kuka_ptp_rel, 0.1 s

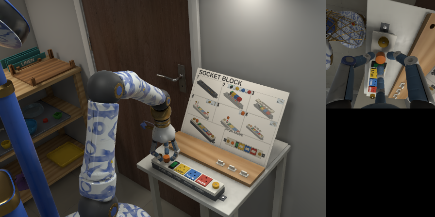R joints -31 17 -1 114 0 49 35, 407 202 69, 0 0 -100, 100 -9 0, 34, tips 0 -24 147, 21 13 147, -22 12 147. Torso joints 495. Base. Camera -102 -731 934, 41 75 -52, 84 -53 -10

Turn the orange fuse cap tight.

PTP_REL {A1 1.82, A2 -0.14, A3 2.20, A4 0.20, A5 -0.89, A6 -0.17, A7 -11.28}
GRIP(33.0)
